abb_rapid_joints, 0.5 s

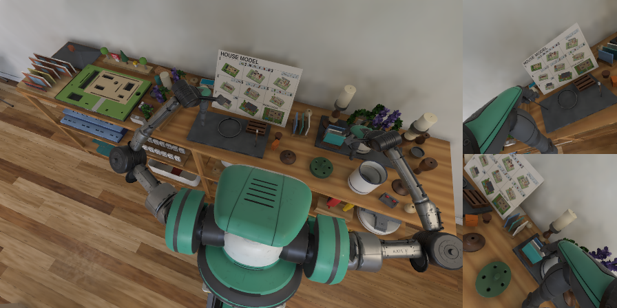R joints 112 86 -83 118 84 -70 24, 505 -330 986, 1 0 -100, 98 17 1, 96, tips 15 -12 123, 21 106 124, 4 106 125, -13 107 122, -28 104 102. L joints 101 61 -44 117 79 -108 47, 469 241 1122, 0 0 -100, -100 0 0, 96, tips 15 12 123, 21 -106 124, 4 -106 125, -12 -107 122, -28 -104 102. Torso joints 173. Base. Camera -78 21 1815, 48 11 -87, 19 -98 -2
T_ROB_R: MoveAbsJ [112.4,85.8,-83.3,117.7,83.7,-69.7,23.8], vmax, fine, tool0;
T_ROB_R: g_MoveTo 96.0;
T_ROB_R: Set_thumb [15.1,-12.1,123.1];
T_ROB_R: Set_index [21.1,105.7,124.2];
T_ROB_R: Set_middle [4.0,106.3,125.3];
T_ROB_R: Set_ring [-12.5,106.7,121.6];
T_ROB_R: Set_little [-28.1,104.4,102.2];
T_ROB_L: MoveAbsJ [100.7,60.6,-43.6,116.8,78.5,-107.8,46.9], vmax, fine, tool0;
T_ROB_L: g_MoveTo 96.0;
T_ROB_L: Set_thumb [15.1,12.0,123.1];
T_ROB_L: Set_index [21.1,-105.7,124.2];
T_ROB_L: Set_middle [4.0,-106.2,125.3];
T_ROB_L: Set_ring [-12.5,-106.9,121.5];
T_ROB_L: Set_little [-28.1,-104.4,102.2];
Set_torso [172.5];
Set_base [0.0,0.0,0.0];

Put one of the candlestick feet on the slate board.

T_ROB_R: MoveAbsJ [111.2,90.9,-83.5,119.9,84.6,-68.1,20.8], vmax, fine, tool0;
T_ROB_R: Set_thumb [14.9,-12.0,123.1];
T_ROB_R: Set_ring [-12.6,106.7,121.6];
T_ROB_L: MoveAbsJ [100.7,60.6,-43.7,116.8,78.5,-107.8,46.9], vmax, fine, tool0;
